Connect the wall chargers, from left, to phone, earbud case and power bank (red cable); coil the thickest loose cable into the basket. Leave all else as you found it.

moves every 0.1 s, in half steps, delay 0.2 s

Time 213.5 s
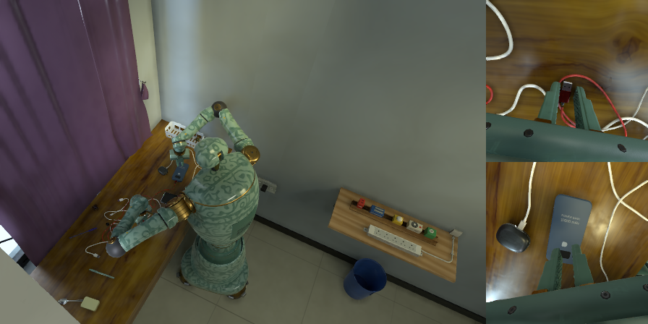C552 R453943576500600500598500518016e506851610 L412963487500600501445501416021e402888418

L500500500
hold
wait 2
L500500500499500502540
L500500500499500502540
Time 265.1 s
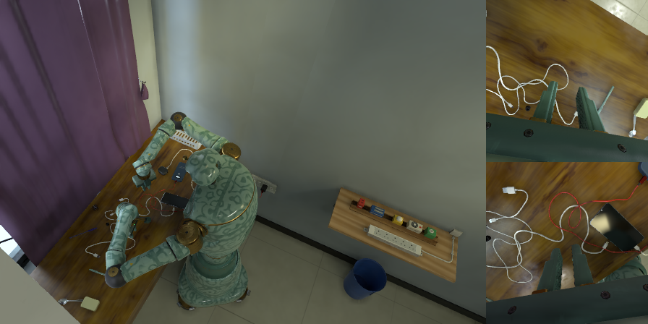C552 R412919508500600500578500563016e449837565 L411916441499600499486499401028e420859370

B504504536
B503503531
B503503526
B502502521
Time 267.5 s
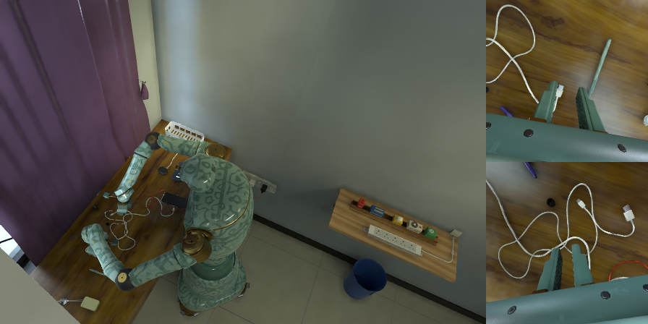C552 R382944487477597494475500597016e427852543 L368942432501600500468501405028e422877385

R467546490497480510500 L460550513500502504500
R475534492496486507500 L470540510
R485520494498490504500 L480526508
R492508498 L491510504
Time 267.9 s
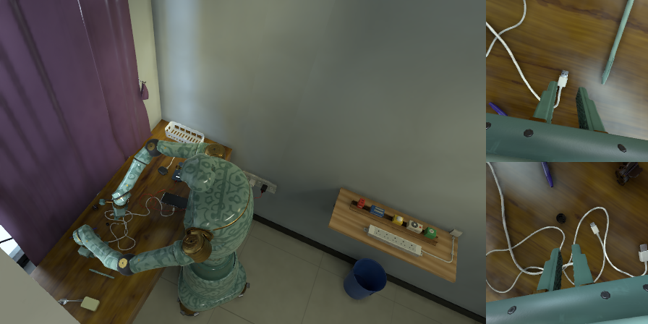C552 R375953485473596489460500592016e428861539 L360952434501600500466501406028e420880401

R498502499499500502500 L497502501
hold
hold
R500504500500500500503 L501510503
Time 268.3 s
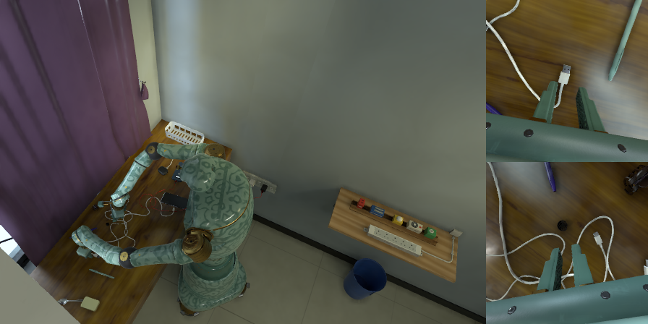C552 R373955484472595487458500591016e428863538 L358955435500600500466500406028e420880403

R501512498 L501520503500502500500
R501520498 L500524504
R501522498 L502520505500502500500
R501518498 L501512503
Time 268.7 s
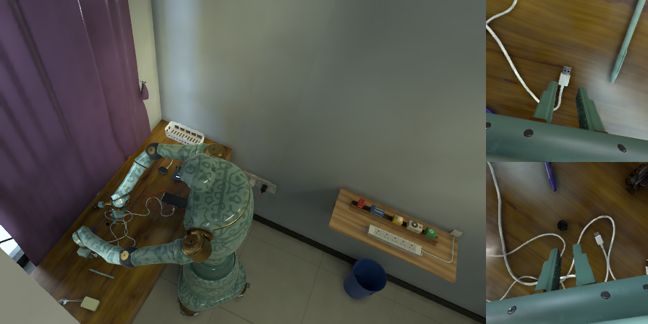C552 R373958484472595487458500591019e428865537 L358959435500600500465500406028e421881407

R501514498
L500498500
hold
hold
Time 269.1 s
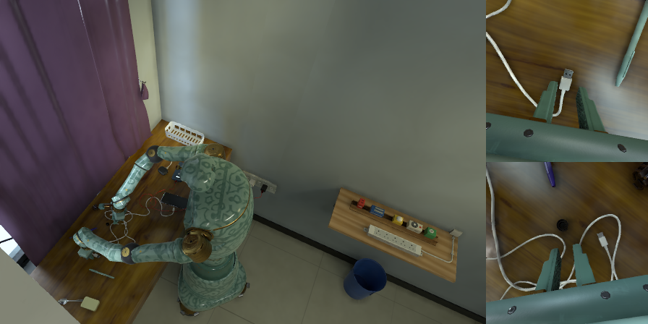C552 R373961484472595487458500591019e428867536 L358960436500600500465501406028e421881409

L500502500
L500506500
L502506501499502502500
L502506501
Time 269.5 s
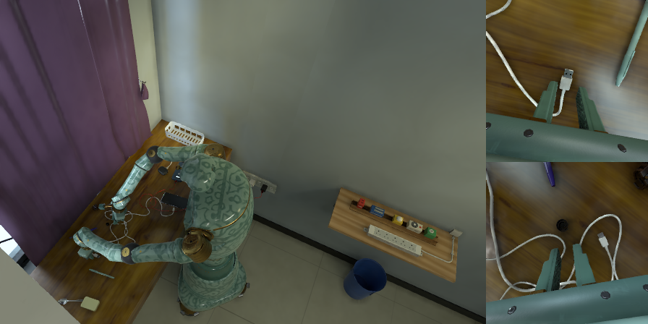C552 R373961484472595487458500591019e428867536 L358961436500600500465500406028e421881410

hold
hold
hold
L502500501
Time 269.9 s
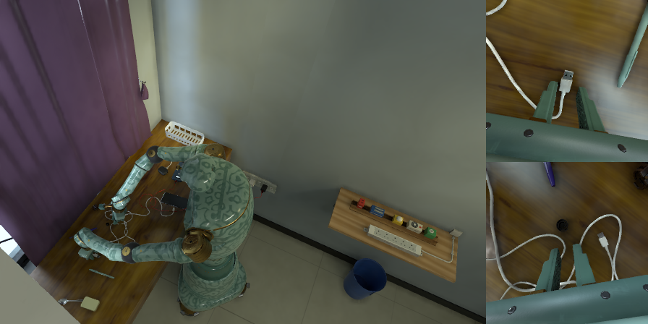C552 R373961484472595487458500591019e428867536 L358962436499600500464500407028e421882410

L500504500
L500506500
L501504498
L503506499
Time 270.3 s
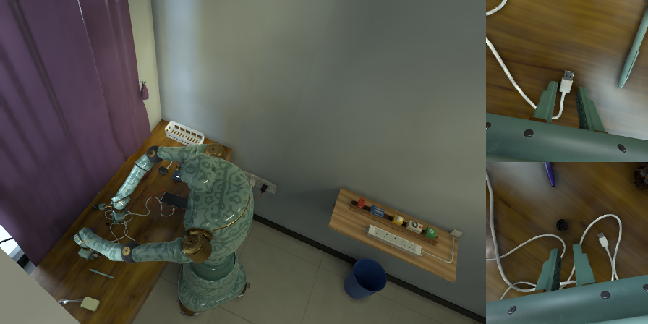C552 R373961484472595487458500591019e428867536 L358963436500600500464500407028e421882412

L503506499
L502506501
L500506500
L500498500
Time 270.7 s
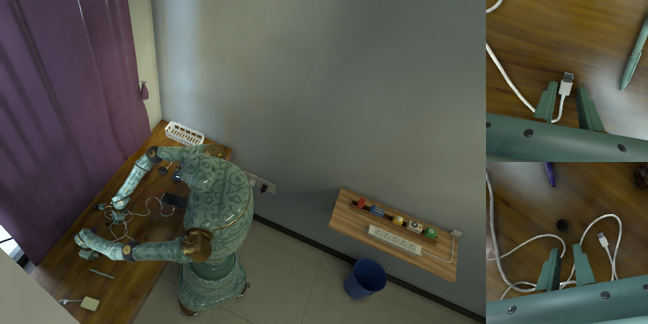C552 R373961484472595487458500591019e428867536 L358964436500600500464500407028e422882413

hold
hold
hold
hold
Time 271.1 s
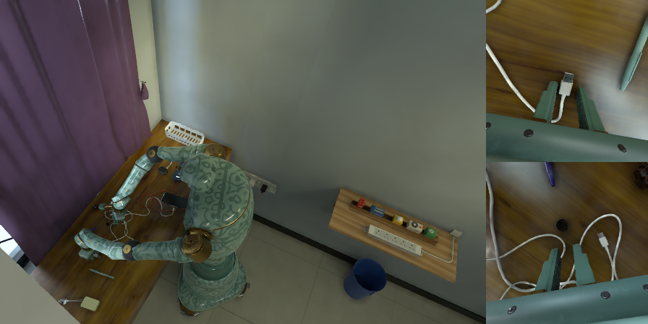C552 R373961484472595487458500591019e428867536 L358964436500600500464500407028e421882413

hold
L502500501500500500496
hold
L500498500500500500496
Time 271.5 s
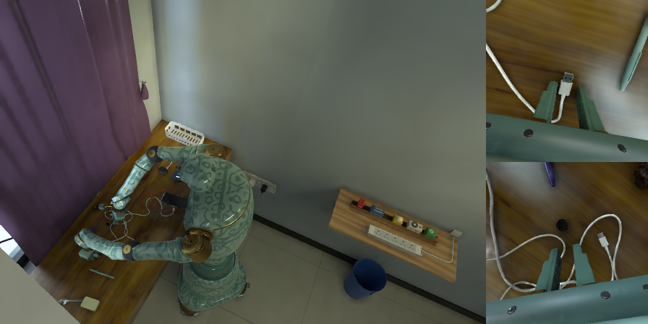C552 R373961484472595487458500591019e428867536 L358964436500600500464500407026e421882413

hold
L500500500500500500496
hold
L503498499500500500496
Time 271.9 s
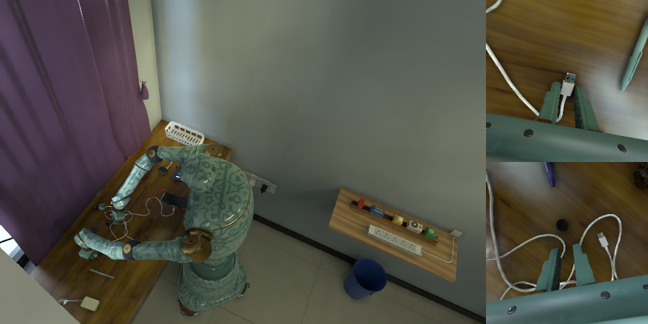C552 R373961484472595487458500591019e428867536 L358964436500600500464500407016e421882413

hold
hold
L500500500
L499500502500500500496
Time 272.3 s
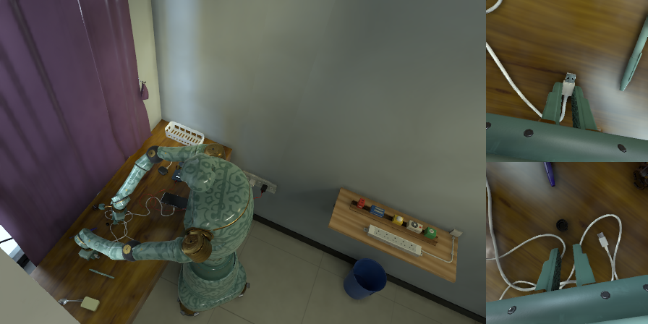C552 R373961484472595487458500591019e428867536 L358964436500600500464500407015e421882413

hold
hold
L501498498500500500490
hold
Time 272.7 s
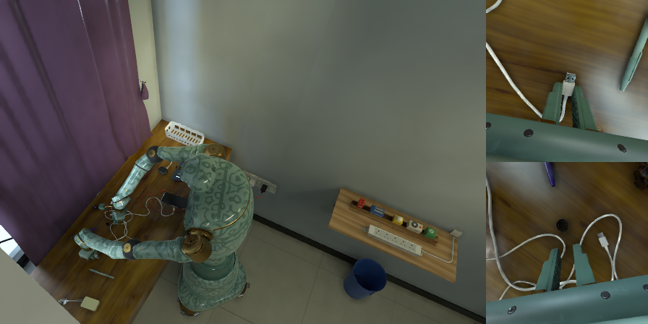C552 R373961484472595487458500591019e428867536 L358964436500600500464500407015e421882414

L502500501
L502500501
hold
hold
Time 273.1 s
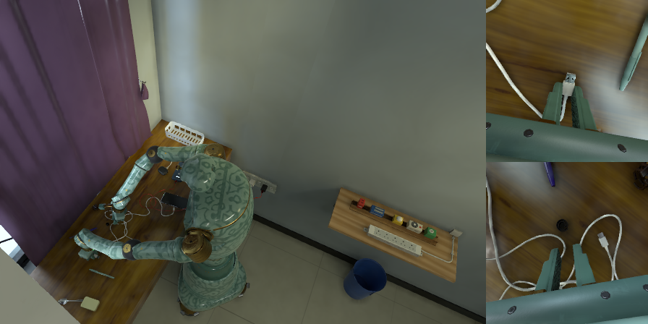C552 R373961484472595487458500591019e428867536 L358964436500600500464500407014e421882414

hold
R500502500
R500504500
R503506499
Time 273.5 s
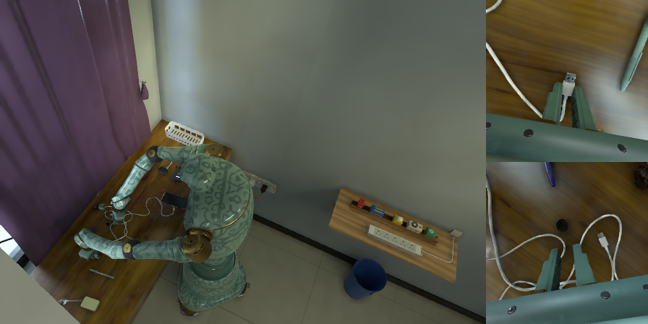C552 R373961484472595487458500591019e429867536 L358964436500600500464500407014e421882414

R502506501
R500506500
R500506500
hold
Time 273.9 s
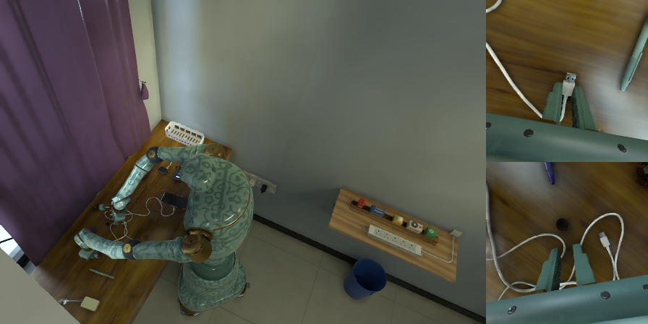C552 R373962484472595487458500591019e429869536 L358964436500600500464500407014e421882414

R500500500500500500497
hold
hold
hold
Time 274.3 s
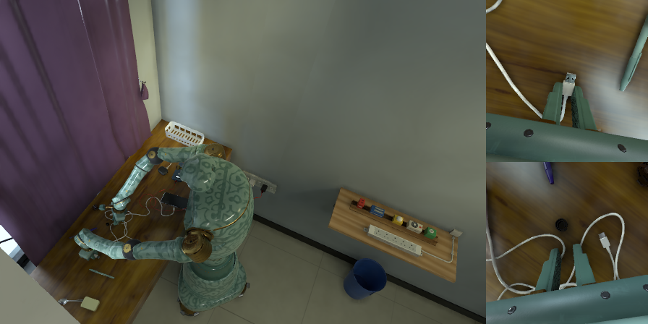C552 R373963484472595487458500591016e429869535 L358964436500600500464500407014e421882414

hold
R502502501
R502504501500500500503
hold
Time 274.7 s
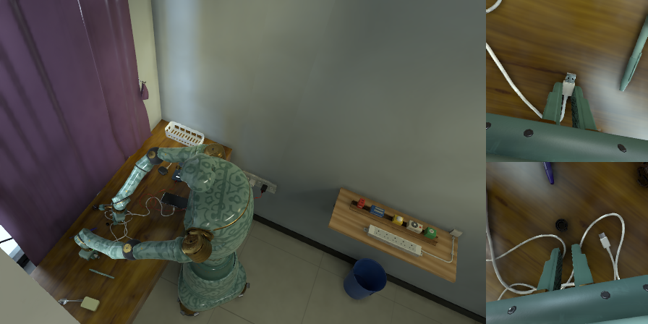C552 R373963484472595487458500591016e429869535 L358964436500600500464500407014e421882414

R501504498500500500497
R501506498
hold
hold
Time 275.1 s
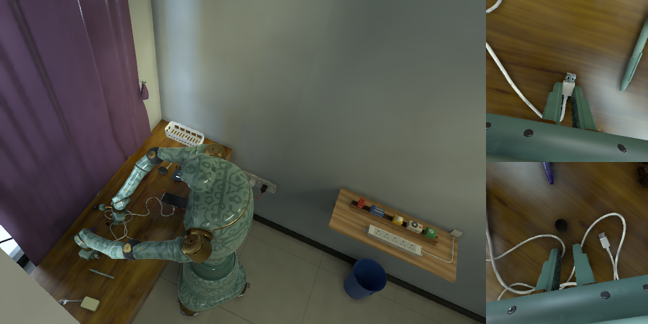C552 R373963484472595487458500591016e429869535 L358964436500600500464500407014e421882414

hold
R502506501 L500494500500498500500
R502506501500500500503 L498486499499496497500
L497478496498492495500
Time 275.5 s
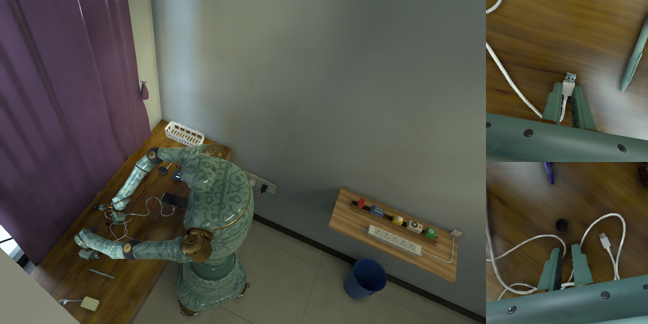C552 R373963484472595487458500591016e429869535 L358964436500600500464500407014e421882413

L499470497499488493500
L500460496497482492500
L504454493497474489500
L505446489497462487500
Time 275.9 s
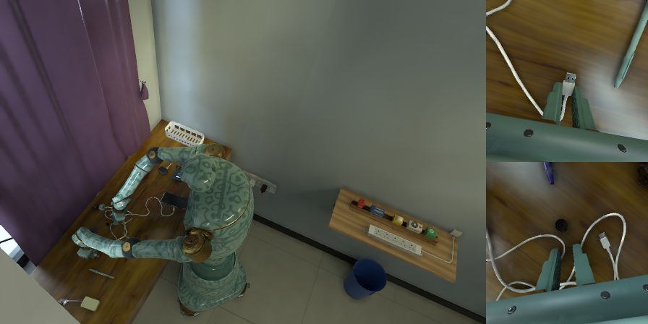C552 R373963484472595487457500591018e429869536 L358959435504600499471500404014e420879414

L509442487498452486500
L512440486501446485500
L514440485501440485500
L516442486503434486500
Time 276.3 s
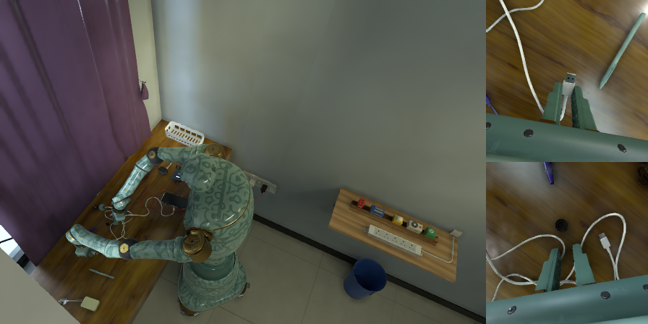C552 R373963484472595487458500591018e429869536 L359947433513599500501500400014e418875409

L516442486505432487500e498486434
L515442483506432488500
L515442483506432488500
L515446480508432488500
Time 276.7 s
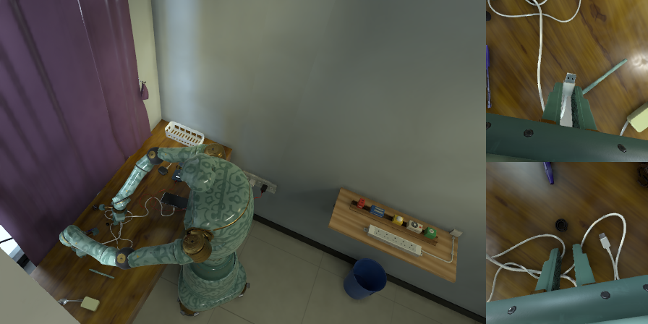C552 R373963484472595487458500591018e429869536 L362934430519598511548500412014e418872394

L513448475509432491500
L514450469508432493500
L513452466507430495500
L513456462509430496500
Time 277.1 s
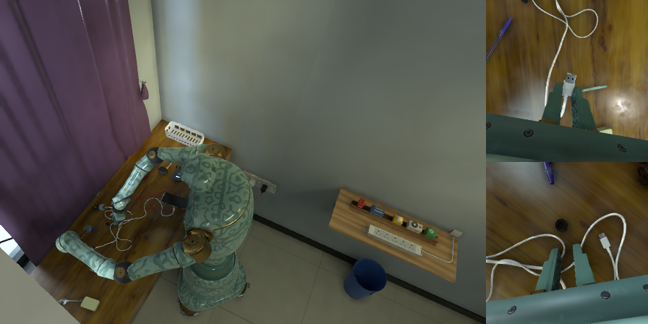C552 R373963484472595487458500591018e429869536 L365921424514595526588500453014e422870377

L513460457508432497500
L512460455508432497500
L512458455507430499500
L513460453506432501500
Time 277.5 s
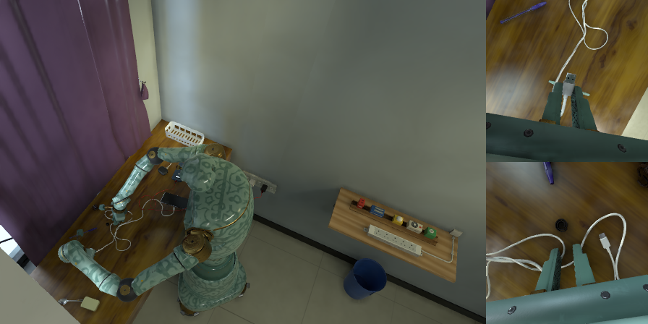C552 R373963484472595487458500591018e429869536 L368912415499594535600500503014e431867360

L512460450506432501500
L511454452508434502500
L510446454509438505500
L511436456508444506500
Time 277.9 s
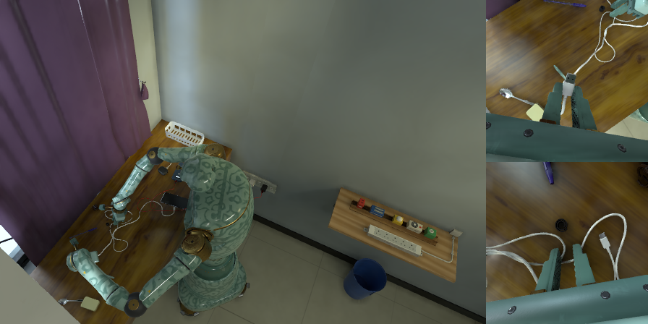C552 R373963484472595487458500591018e429869536 L370904406481592534588500547014e442862347

L512424459510450507500
L512412463512456511500
L511404465511460514500
L511406470510466516500
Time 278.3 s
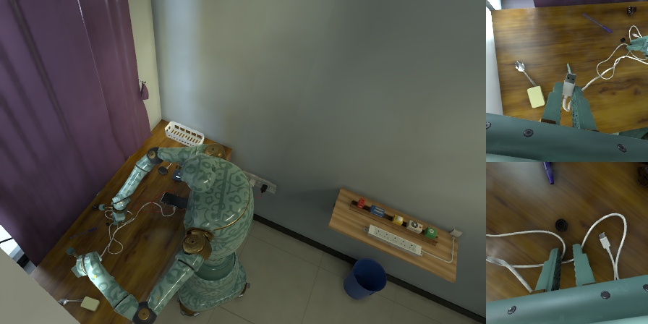C552 R373963484472595487458500591018e429869536 L373886396460587529559500581014e452855339

L511408474510474516500
L508422480507480513500
L506438483504484509500
L504456488503488508500
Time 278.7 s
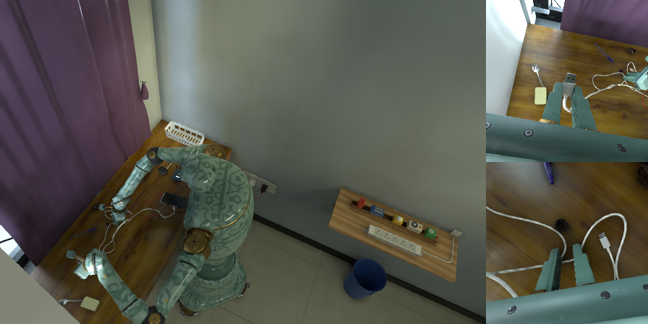C552 R373963484472595487458500591018e429869536 L375867390445580524540500592014e458849335

L504470493502492505500
L502484496501496503500
hold
hold
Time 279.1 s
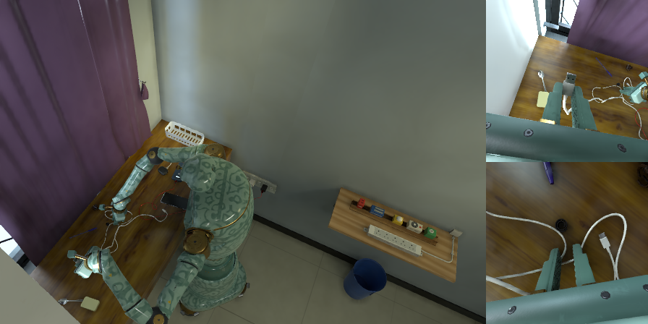C552 R373963484472595487458500591018e429869536 L376860388440577522534500594014e460848334

hold
hold
hold
L499502502
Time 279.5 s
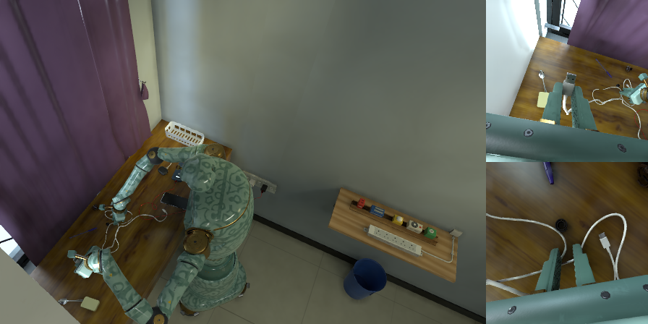C552 R373963484472595487458500591018e429869536 L376860388440577522534500594014e460848334

hold
hold
hold
L500490500501500503500
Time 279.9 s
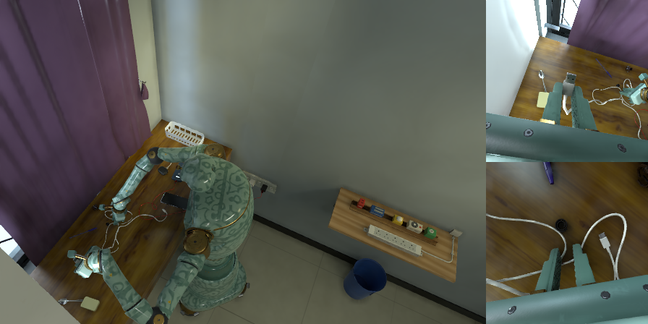C552 R373963484472595487458500591018e429869536 L376860388440577522534500594014e460848334

L502480501503500504500
L503468504502500505500
L504456505503500508500
L506440505505500512500
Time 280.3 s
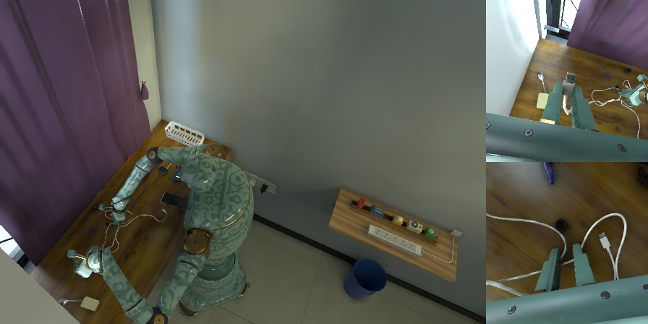C552 R373963484472595487458500591018e429869536 L376858388439576523534500594014e460847334

L506428505506500514500
L507416508505500516500e497478501
L508410511506500519500
L509406514506500519500
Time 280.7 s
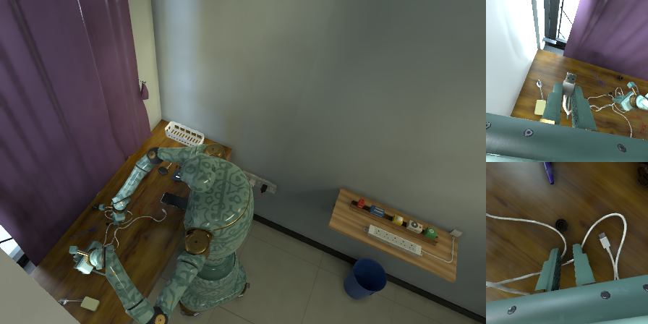C552 R373963484472595487458500591018e429869536 L378842390431567525534500594014e459844334

L509406514506500519500
L510408516506500519500
L510408521508500520500
L510408525508500520500
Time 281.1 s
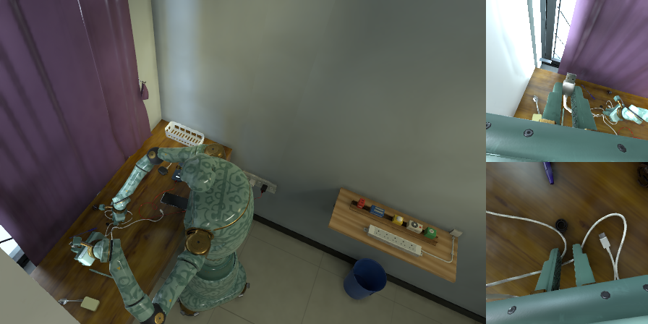C552 R373963484472595487458500591018e429869536 L379824392423557528534500594014e456839336

L510408528508500520500
L510410530508500520500
L511410531508500520500
L510416530506500519500
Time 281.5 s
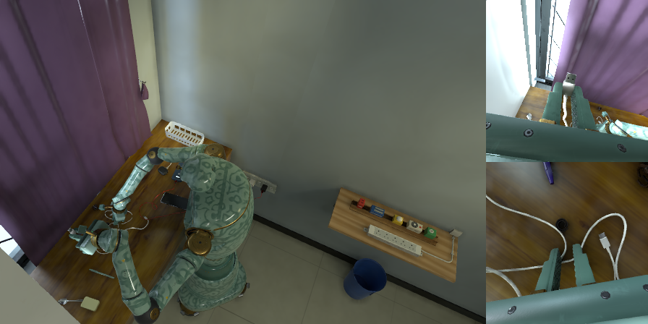C552 R373963484472595487458500591018e429869535 L382802399415542531534499594014e450833341

L509426527504500518500
L509440522504500513500
L507452517505500512500
L505466512504500509500
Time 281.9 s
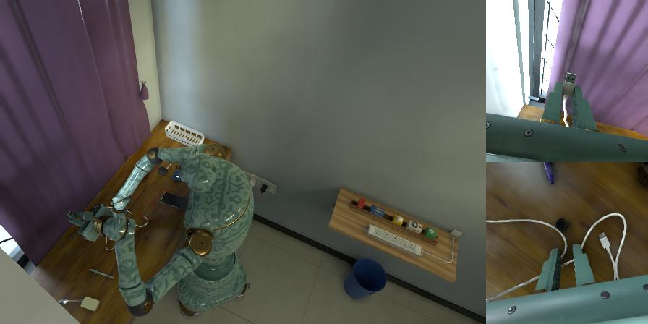C552 R373963484472595487458500591018e429869535 L384787404411531532534500594014e445827346

L504478506502500505500
L501488503
L499496502
hold
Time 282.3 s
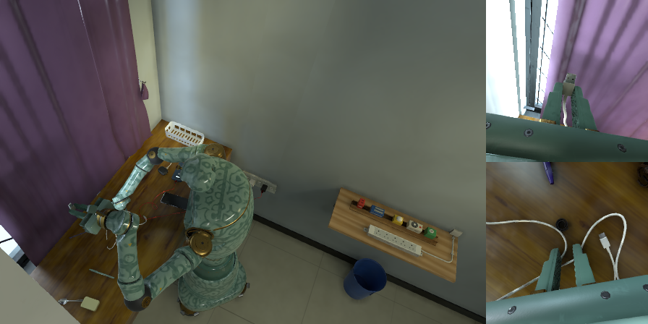C552 R373963484472595487458500591018e429869536 L385780406409526533534500594014e444825348

hold
L503496504501500503500
L504488505
L508480511502502505500
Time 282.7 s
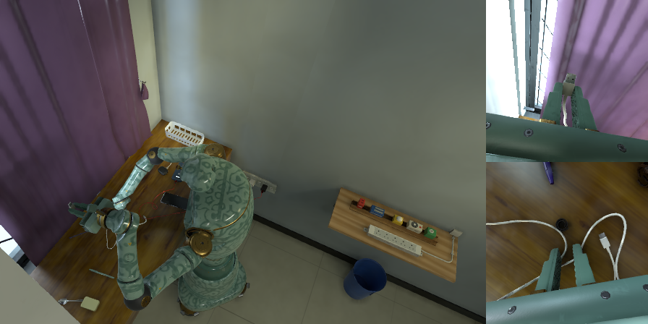C552 R373963484472595487458500591018e429869536 L385780406409526533534500594014e444825348

L510474516503502508500
L514464521503502508500
L518456525503504511500
L521450529504504513500
